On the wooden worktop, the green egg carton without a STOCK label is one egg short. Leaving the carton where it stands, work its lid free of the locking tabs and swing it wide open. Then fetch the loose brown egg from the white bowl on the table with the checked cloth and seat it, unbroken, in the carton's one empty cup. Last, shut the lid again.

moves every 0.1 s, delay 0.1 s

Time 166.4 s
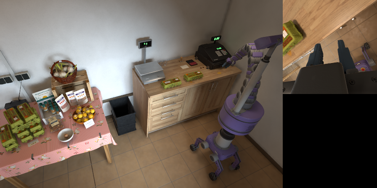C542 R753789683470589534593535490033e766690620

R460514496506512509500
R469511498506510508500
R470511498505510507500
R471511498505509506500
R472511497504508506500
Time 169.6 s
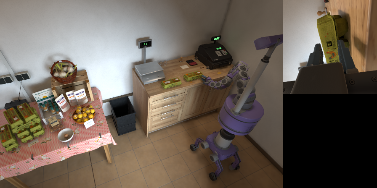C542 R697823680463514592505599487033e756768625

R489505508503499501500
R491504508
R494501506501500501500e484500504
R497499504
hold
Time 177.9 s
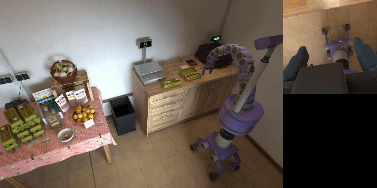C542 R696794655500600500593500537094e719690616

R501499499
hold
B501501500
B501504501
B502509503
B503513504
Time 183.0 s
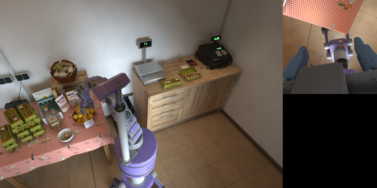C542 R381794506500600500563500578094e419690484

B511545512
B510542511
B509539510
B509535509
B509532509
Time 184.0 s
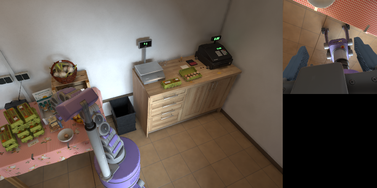C542 R343794472500600500557500582094e383690453

B503512503
B502508502
B501504501
hold
hold
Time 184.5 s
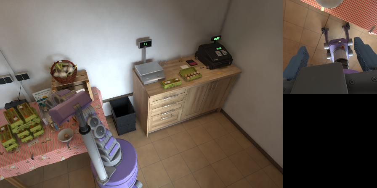C542 R338794467500600500556500583094e378690449

hold
hold
hold
R497510504499500501468
R493523509498500502500
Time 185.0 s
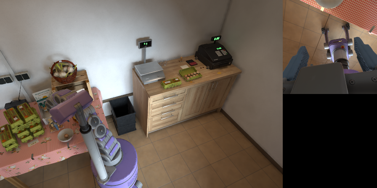C542 R338794468500600500556500583094e378690448

R489537515497500502500
R486546519496500503500
R484552522495500504500
R482555523495500505500
R483557522495500505500
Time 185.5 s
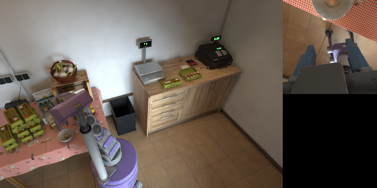C542 R331815476496600493556508582062e370709461

R483555523496500505500
R484551522496501504500
R486546519497501504500
R489534514498500504500
R493522510499500503500
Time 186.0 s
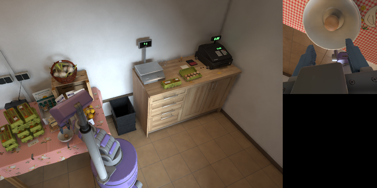C542 R321846487490598483556520580062e360741471

R497510504
R498501501
R500498499500500501500
hold
R501500500500500500497
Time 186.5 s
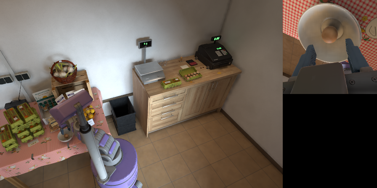C542 R319852490487597481555522580062e359748473

R499509499
R497520497
R497525495500500500497
R498523495
R498516497500500501497
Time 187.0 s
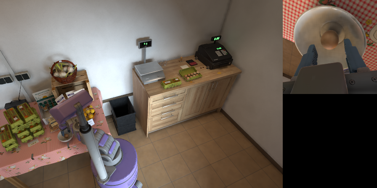C542 R318860489488597481555522580056e356755472

R499510498
R500504499
hold
hold
R501499500500500500497
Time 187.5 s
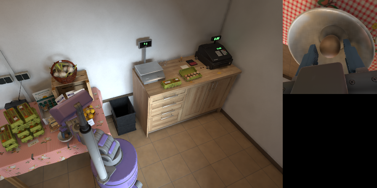C542 R317865487487597481555523580053e355760471

R501499500
R501498500500500500497
hold
R501498500500500500497
hold
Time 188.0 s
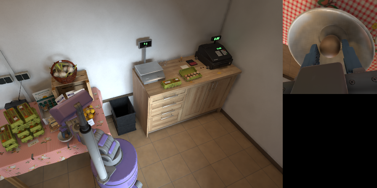C542 R317865487487597481555523580047e355760471

R500499500500500501497
hold
R501499500500500500497
hold
hold
hold
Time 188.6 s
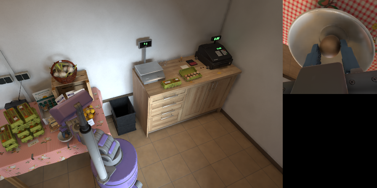C542 R317865487487597481555523580042e355760471

R501486500
R501472500
R502462500
R502457500
R504454500
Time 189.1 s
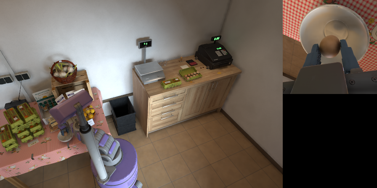C542 R317853488487597481555523580042e357751472

R508454499
R516455498
R524457497
R534462496
R542466495
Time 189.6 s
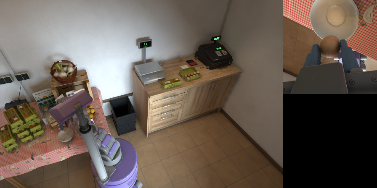C542 R325830487486597482555523580042e366729473

R549467495
R555467494
R558466492
R558466492
R558466492
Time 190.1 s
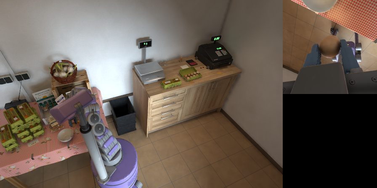C542 R353812483486597482555523580042e392707475

R557466493
R554469493
R548473493e547480492
R536478495
R525486496
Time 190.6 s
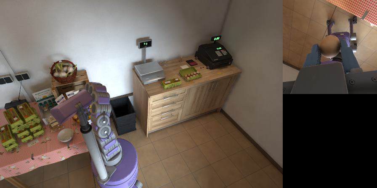C542 R381796480486597482555523580042e422691471

R512492498
hold
R501499498
R501499498
hold
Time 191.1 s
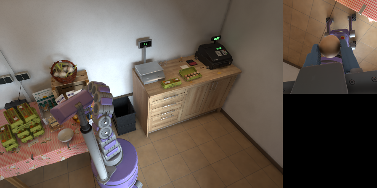C542 R385794479487597481555523580042e428689470

hold
hold
R500498498
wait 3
B500499500
B500496499
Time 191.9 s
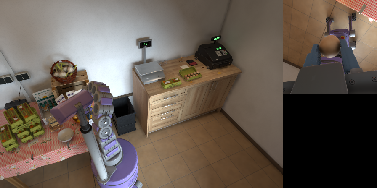C542 R385794479487597481555523580042e428689469

B499492498
B498488497
B498484496
B498481495
R502499501 B498477494
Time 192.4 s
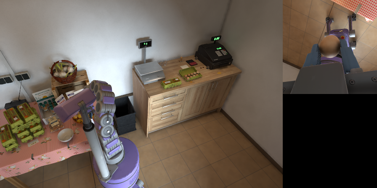C542 R390794484487597481556523580042e432689474

B497473493
B496470491
B496466490
B496462490
B495459489
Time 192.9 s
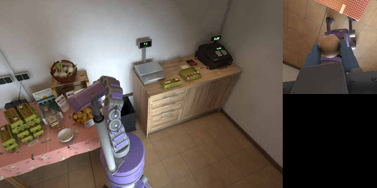C542 R403794499486597482558523578042e445689486

B494456488
B494453487
B494450487
B494447486
B494444485
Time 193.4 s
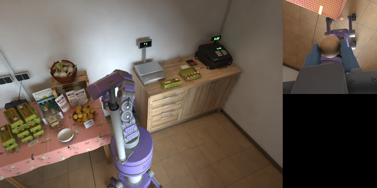C542 R426794520486597482562523575042e466689505

B493442484
B492440484
B492437483
B492435482
B492433482
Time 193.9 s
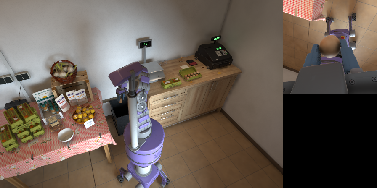C542 R456794547484597483567523571042e494689529

B492432482
B491430481
B491429481
B491428481
B491427480
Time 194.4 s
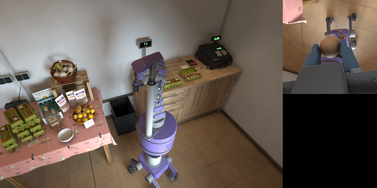C542 R493794575483597484572523566042e530689554

B490427480
B490426480
B491426480
B491426480
B490426480
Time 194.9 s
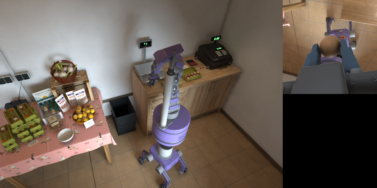C542 R535794602482597486576523560042e569689578

B490427480
B491427480
B491428480
B491429481
B491430481
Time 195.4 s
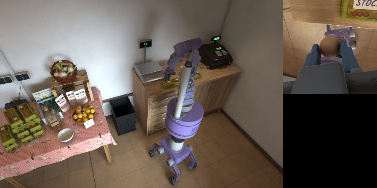C542 R579794625481597487581523554042e611689599

B492432482
B492434482
B492435482
B492437483
B492439484
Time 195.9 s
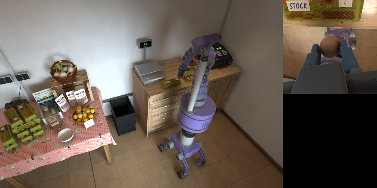C542 R620794644480597488584523548042e650689615

B493442484
B493444485
B494447486
B494450486
B494453487
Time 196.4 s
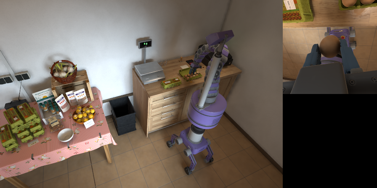C542 R655794657479597490587523543042e684689627

B495456488
B495459489
B495462490
B496466491
B497469492
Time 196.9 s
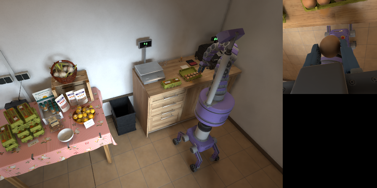C542 R682794665479597490589523539042e711689634

B497473493
B497477493
B498481494
B498484496
B499488497
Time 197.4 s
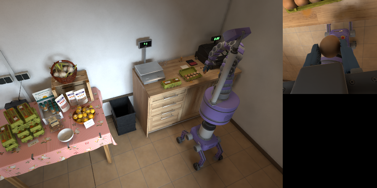C542 R697794670479597491590523537042e726689638

B499492498
hold
hold
hold
hold
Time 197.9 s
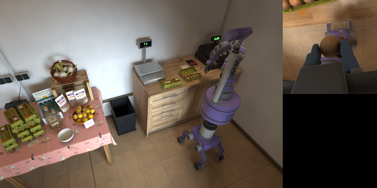C542 R700794670479597491590523537042e730688639

hold
hold
R499505508
R496512519500499500500
R493519530500498500500
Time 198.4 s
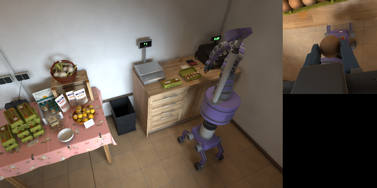C542 R700796673479597491590523537042e730690640

R491524537501498500500
R491525539501498499500
R492523536501498499500
R493517528
R495511519
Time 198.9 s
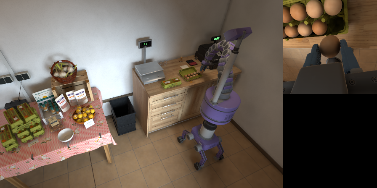C542 R696809693480597490589523540042e723703658

R497504508501499500500
R499500502
R499499499501500500500
hold
R500500499
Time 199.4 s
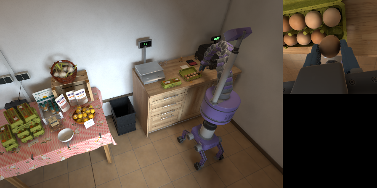C542 R695811697480597490588522541042e720707662

R499507499
R498515499
R498518499
R499517498
R500514497
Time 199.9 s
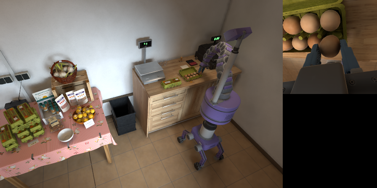C542 R694818697480597490588522541042e719711665

R501512497
R501510497
R501508497
R501506497
R500505498
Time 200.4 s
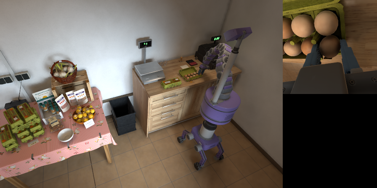C542 R695825696480597491588522541042e720716666

R500502498
hold
hold
hold
R499501498500500500503
hold
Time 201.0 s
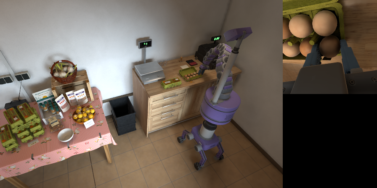C542 R695826696479597491588523541042e720717667

R500496499
R501486500
R504476501
R506470501
R506470501
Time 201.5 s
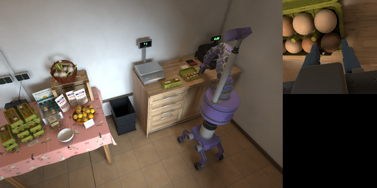C542 R696821696479597491588523541045e721713665

R504475501
R502484501
hold
hold
R500499498
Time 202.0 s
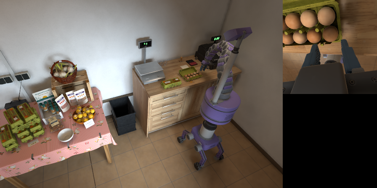C542 R698810697479597491588523541045e723707662

hold
hold
R491499506500500498500
R480500514500500496500
R468501522500500495500
R460500528500500494500
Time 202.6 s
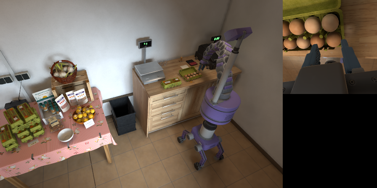C542 R693811701483598490589520541045e717707665

R456500533500500493500
R454502533499500492500
R455501533500499492500
R457500532501499493500e447529520
R464501526500500494500e461530519
